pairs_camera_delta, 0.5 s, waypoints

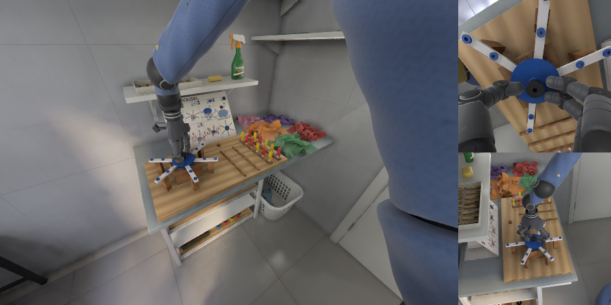R -202 18 669, 1 82 58, -6 -57 82, 36, tips 0 -30 159, 15 28 160, -15 28 161. Base. Head -10 35. Camera 516, 0 -82 -58

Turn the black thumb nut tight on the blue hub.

position x=-1 y=+0 z=+0 rotation rx=+0.0 ry=+0.2 rz=+0.2 grip=-11 thumb thumb_x=+0 thumb_y=+6 thumb_z=+0 index index_x=+0 index_y=-5 index_z=+0 middle middle_x=+0 middle_y=-6 middle_z=+0 | base forward=+0 left=+1 turn_left=+0.0 | head pan=+0.1 tilt=+0.1
